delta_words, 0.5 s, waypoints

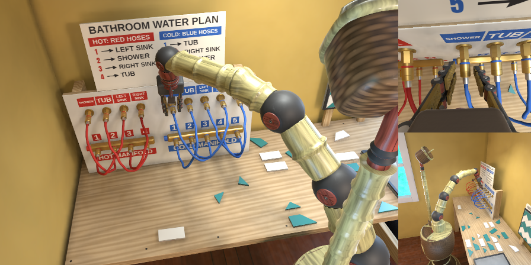R -126 711 1048, -5 93 37, 99 0 14, 38. Base. Camera 1057, -2 62 78, 100 3 0

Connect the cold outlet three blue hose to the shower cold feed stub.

R right 3 up 26 near 23 tipaway 1 tipleft 1 open 22 B500500500
